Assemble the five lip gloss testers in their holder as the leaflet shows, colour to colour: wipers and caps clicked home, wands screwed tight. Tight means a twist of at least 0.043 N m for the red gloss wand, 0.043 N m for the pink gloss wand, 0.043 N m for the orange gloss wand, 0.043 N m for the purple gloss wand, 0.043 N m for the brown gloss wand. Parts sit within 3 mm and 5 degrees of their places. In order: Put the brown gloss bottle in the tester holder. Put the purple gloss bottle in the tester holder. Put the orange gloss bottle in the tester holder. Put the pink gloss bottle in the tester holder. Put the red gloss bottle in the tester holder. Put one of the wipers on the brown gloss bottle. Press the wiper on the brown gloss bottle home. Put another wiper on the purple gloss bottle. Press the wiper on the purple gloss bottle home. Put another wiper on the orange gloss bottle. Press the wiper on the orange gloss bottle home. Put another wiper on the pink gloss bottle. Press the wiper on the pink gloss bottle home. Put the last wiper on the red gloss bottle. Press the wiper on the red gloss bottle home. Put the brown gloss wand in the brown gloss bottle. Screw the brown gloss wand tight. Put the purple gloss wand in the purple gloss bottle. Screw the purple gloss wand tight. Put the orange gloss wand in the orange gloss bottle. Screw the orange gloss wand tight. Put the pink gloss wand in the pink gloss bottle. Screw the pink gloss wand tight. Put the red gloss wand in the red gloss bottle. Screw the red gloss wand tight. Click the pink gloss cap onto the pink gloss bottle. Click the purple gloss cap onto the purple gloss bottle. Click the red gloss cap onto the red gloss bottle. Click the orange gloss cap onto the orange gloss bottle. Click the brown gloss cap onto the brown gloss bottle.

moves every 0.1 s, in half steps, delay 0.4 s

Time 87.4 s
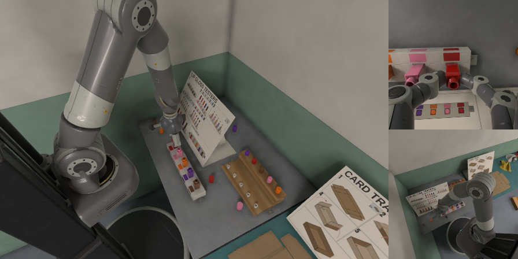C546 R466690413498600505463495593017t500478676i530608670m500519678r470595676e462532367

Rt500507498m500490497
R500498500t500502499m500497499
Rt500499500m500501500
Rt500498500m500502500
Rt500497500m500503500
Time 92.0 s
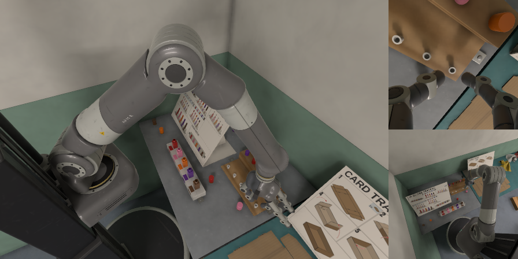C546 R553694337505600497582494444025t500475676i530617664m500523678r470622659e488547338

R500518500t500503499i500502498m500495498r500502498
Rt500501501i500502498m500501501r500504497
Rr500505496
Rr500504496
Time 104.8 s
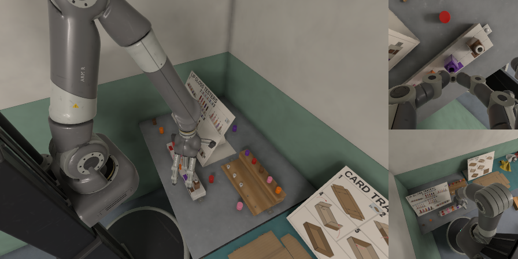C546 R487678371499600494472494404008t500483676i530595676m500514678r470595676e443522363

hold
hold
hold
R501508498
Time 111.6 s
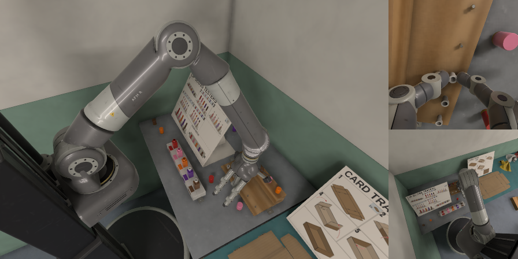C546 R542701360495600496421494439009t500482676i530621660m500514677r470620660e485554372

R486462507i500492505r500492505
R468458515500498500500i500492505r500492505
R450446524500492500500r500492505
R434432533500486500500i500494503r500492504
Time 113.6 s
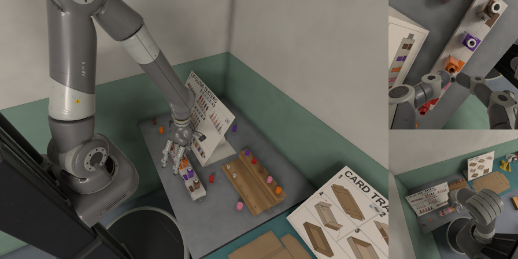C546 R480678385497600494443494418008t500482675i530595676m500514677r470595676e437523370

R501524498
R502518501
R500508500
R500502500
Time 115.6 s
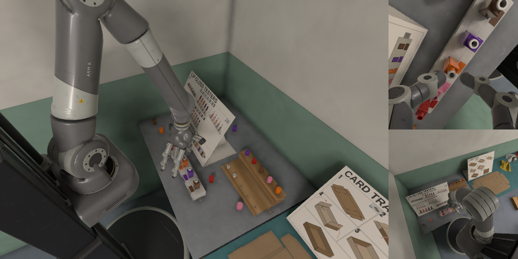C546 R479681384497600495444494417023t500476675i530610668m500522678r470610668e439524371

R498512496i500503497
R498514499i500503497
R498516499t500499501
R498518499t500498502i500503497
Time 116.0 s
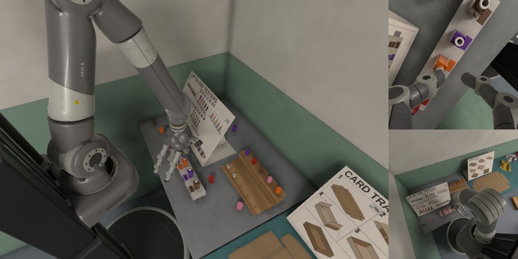C546 R476680380497600495444494417024t500475675i530622660m500523678r470623658e438523368

Ri500503497
Rt500495503i500503497
R496514495
Rt500493504i500503497
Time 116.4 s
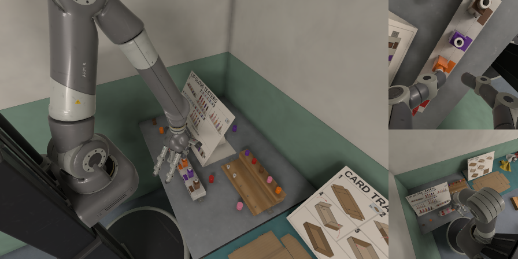C546 R477682380498600496444496417021t500478674i530620662m500523678r470624657e439523369

R496512495i500503497
R498502496t500492504i500503497
R501490496
R518484491i500505496
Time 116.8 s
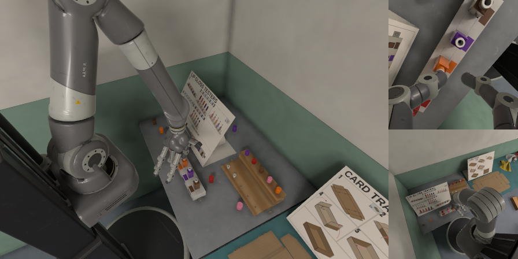C546 R476682380498600497444496417021t500478674i530618663m500523678r470624657e439523369

R541480482t500499500i500506495
R564482476499496502500t500503498
R584486472499494502500i500505496e542508495
R597498474500494500500i500505496
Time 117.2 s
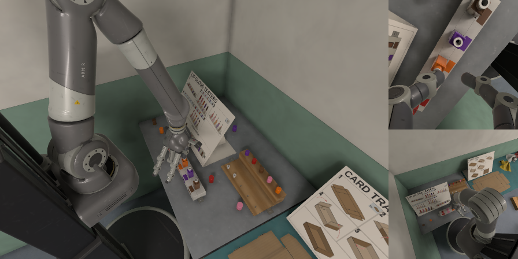C546 R477680379497600496444495417028t500472678i530615665m500523678r470624657e437522367

R603510476500494500500i500505496
R603524483500494500500t500501500i500504496
R602536492499494497500
R599546497499496497500i500503497
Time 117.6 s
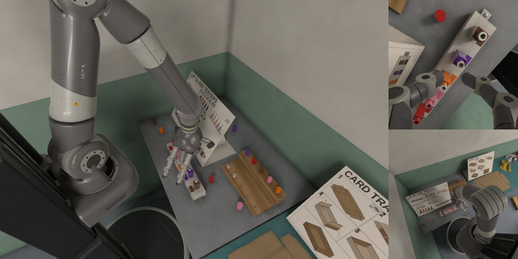C546 R492676374496600495447494416026t500474676i530620662m500523678r470624657e446524366

R594548501501496498500i500503497
R584546504501496498500
R573540503
R553528504
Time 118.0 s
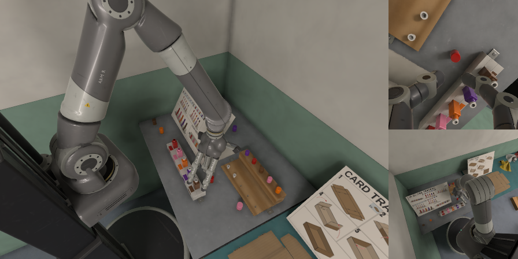C546 R515683371496600495451493413025t500475676i530621660m500523678r470624657e463535372

R537518503i500503497
R521508502
hold
Ri500503497
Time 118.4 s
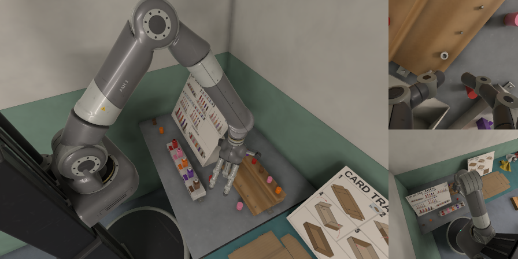C546 R533692372496600494452493412024t500475676i530620661m500523678r470624657e476546374

hold
R500502500500498500500i500503497
R498514499i500507494
R497526498t500501500i500507494
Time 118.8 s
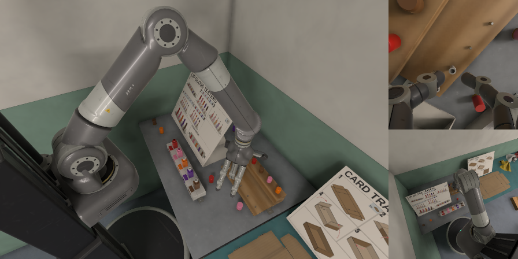C546 R536694372497600495452494412024t500475676i530619662m500523678r470624657e477547375

R498532499t500504499i500505495m500496499r500499501
R500530500t500502500i500503497m500498501r500500499
R500518500t500504499i500500499m500496499r500499501
Rt500499500i500501499m500501500r500501499
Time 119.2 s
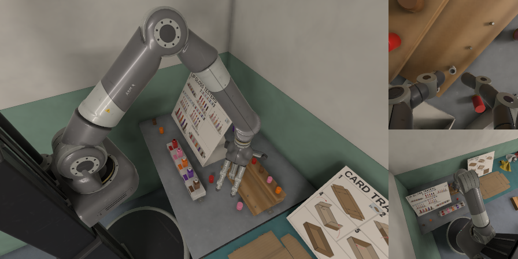C546 R536696372497600495453494412024t500475676i530620661m500523678r470624657e479549375

Rt500499500m500501500
hold
Rt500504500m500497500
R500500500500498500500m500496500
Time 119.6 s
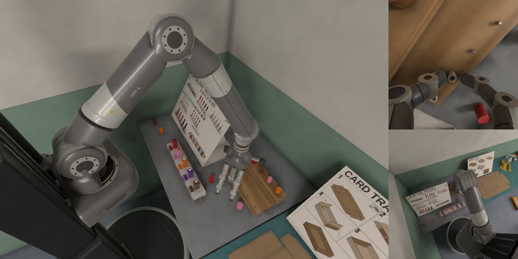C546 R536701372497600495453494412018t500478676i530623658m500519677r470624657e481552376

R500500500500496500500t500504500
R500500500500500500500t500504500m500496500
Rt500504500m500496500
R500500500500502500500t500504500m500496500
Rt500502499i500499501m500496498r500499501
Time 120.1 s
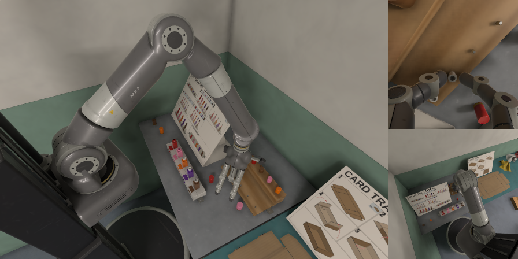C546 R536701372497600495454494411015t500480676i530624657m500518678r470624657e481552375

Rt500505497i500494505m500491496r500493506
Rt500508496i500493506m500486494
R500496500i500492506m500487495r500492506
R500484500t500509497i500492506r500492506
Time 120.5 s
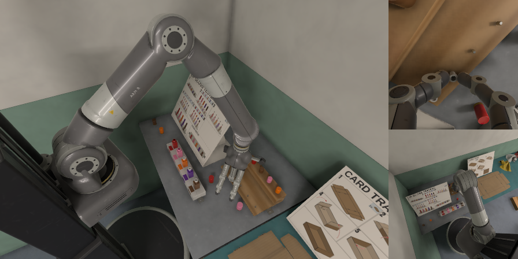C546 R536701372497600495453494412010t500482676i530624657m500516678r470624657e481552376

R498470499500498500500i500492506r500492506e486478488
R489466498500482500500i500492505r500492505
R477468494500462500500i500492505r500492505
R457456493500446500500t500508497i500492505r500492505
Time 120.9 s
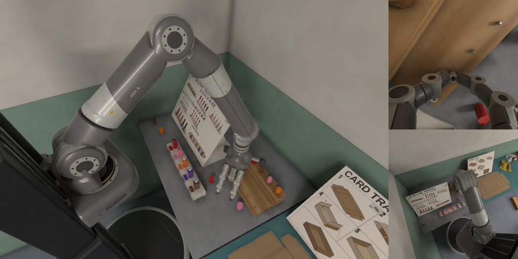C546 R536700372497600495453494412009t500483675i530616663m500515677r470616664e480551375

R437442496500436500500i500492505r500492505
R423436503500428500500i500492504r500492504
R416440513499426502500i500493503r500495502
R414450524499426502500
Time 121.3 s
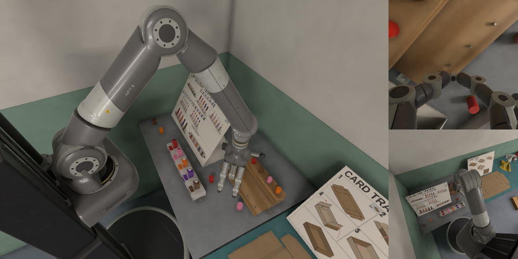C546 R532693371498600494472494404008t500483675i530607670m500515677r470606670e474542370

R410460536499426502500i500497502r500497501
R408472547499430502500
R407484555499434502500
R409496564499438502500
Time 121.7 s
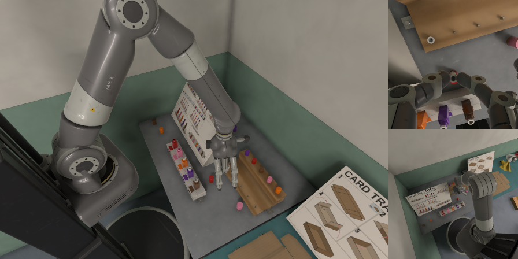C546 R516680373502600495526494404008t500483675i530597675m500515677r470598675e457528362

R409504567499444502500
R416512564499452502500
R423516557501464503500
R439514543501476503500
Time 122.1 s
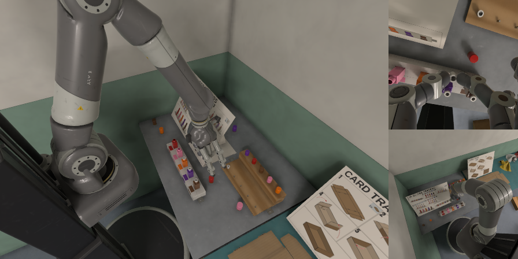C546 R495674383505600496572493430008t500483675i530595676m500515677r470595676e444522360

R458510527502486501500
R479506513502494501500
R493502503
hold
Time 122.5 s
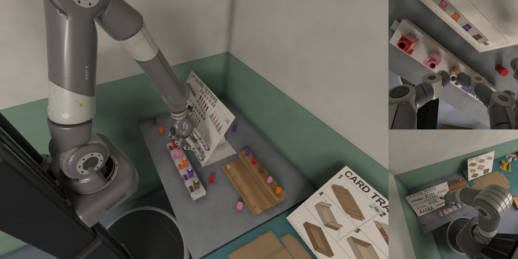C546 R477677396506600497591493458008t500483675i530595677m500515677r470595676e439521365

R500500500500500500500
hold
hold
R501512498501500498500
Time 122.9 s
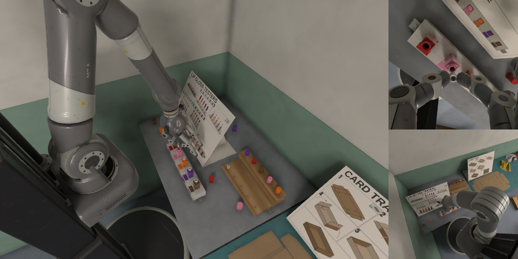C546 R473678399506600497592494462008t500483675i530595677m500515677r470595676e439522365

R499522497501500496500e512510515
R498524499
R500518500
R500510500
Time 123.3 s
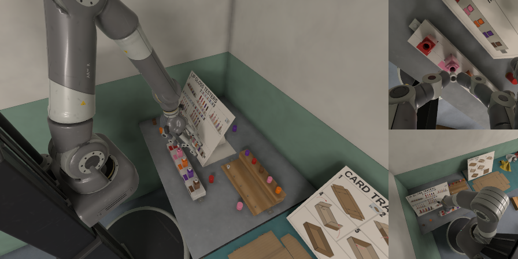C546 R473678399506600498592493462008t500483675i530595677m500515677r470595676e439522366

hold
hold
hold
R500508500
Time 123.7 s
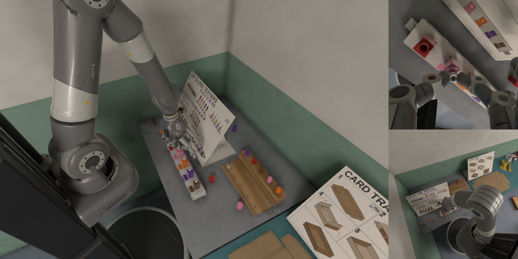C546 R473683398508600497592492462008t500483675i530595677m500515677r470595676e441524369

R500514500t500506498m500490497
R500510500t500502499m500497499
Rt500499500m500501500
R500498500t500498500m500502500
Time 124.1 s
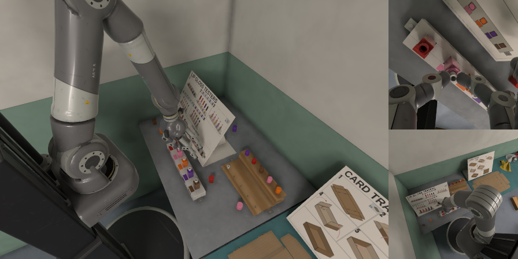C546 R473684398508600498592492462008t500483675i530595677m500515677r470595676e442524370

R500496500t500497500m500503500
R500490500t500496500m500504500
R501482498t500494500i500514492m500505500r500514493
R507478497i500517491r500520489
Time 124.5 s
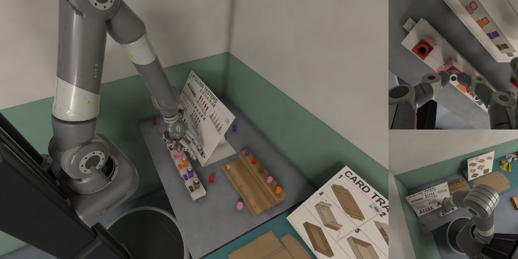C546 R473685398508600498592492462012t500482675i530595677m500517678r470595676e442525371

R513480495i500517490r500519488
R523486491i500514490r500515489
R529496489i500511491r500511492
R523504491i500511491r500507494
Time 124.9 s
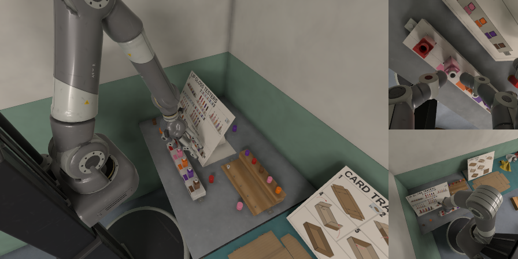C546 R473681398508600498592492462022t500477675i530606671m500522678r470607670e440523368

R512510496i500509493r500503497
R506512499r500502498
R503514499i500502498r500505496
R501516498t500499501
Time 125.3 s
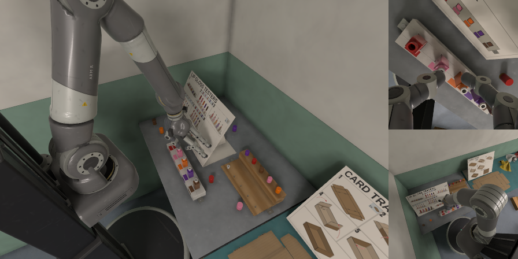C546 R479680396508600498592492462024t500475675i530620661m500522678r470623658e442523366

R501518498r500502498
Rt500497502i500503497
Rt500496503i500503497
R504516498t500495503
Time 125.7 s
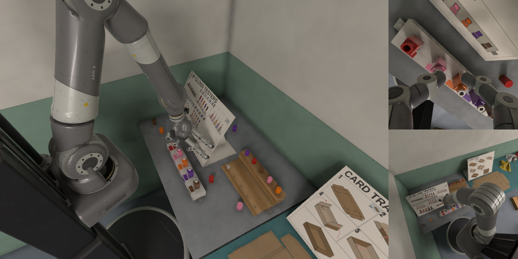C546 R479681396507600498592493462022t500477674i530623659m500522678r470624657e444524367

hold
R504514498t500494504
R504502498
R505486496t500494504
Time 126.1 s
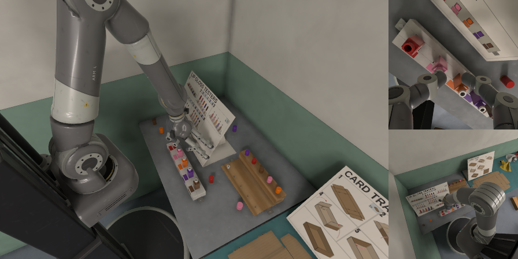C546 R479681396506600498592494462022t500477674i530622659m500522678r470624657e445524366

R507470490t500495503
R513458480499496497500t500500499
R535464463501480498500t500503498
R553478447501464498500
R562492440503456499500
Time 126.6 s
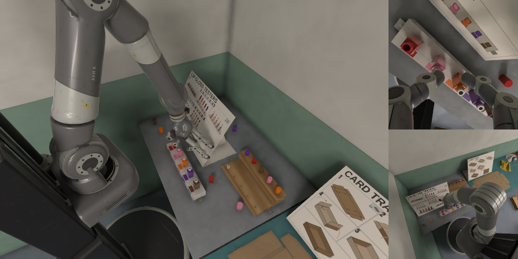C546 R480679396507600498592493462027t500472678i530622659m500522678r470624657e442522363

R564502444503452499500
R568508449502450501500
R572514454502448501500
R574518458504444501500
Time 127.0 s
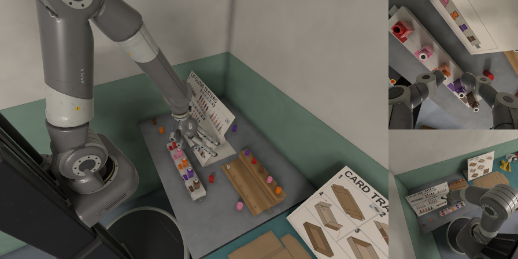C546 R488673387508600501598492480025t500474676i530622659m500522678r470624657e442520354

R580522464504436501500
R584526475503428502500
R583528491503424502500
R579530505503424502500
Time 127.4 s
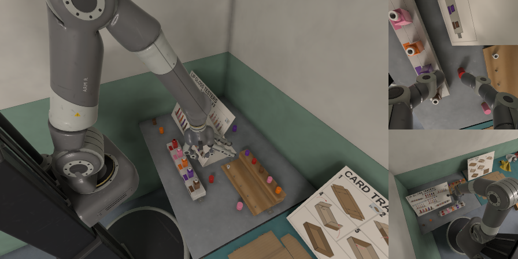C546 R504675377506600506598493519025t500474676i530622659m500522678r470624657e455523346

R567532519502428504500
R551534532502434504500e569560484
R534538540502442501500
R518540538502450501500
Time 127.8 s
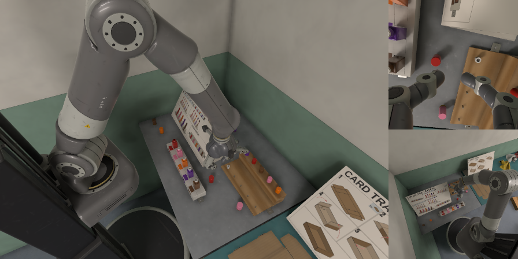C546 R522681373499599510573494568025t500474676i530622659m500522678r470624657e474534337

R503538531502464501500
R495530521500478500500
R494516508
R499504502500498500500
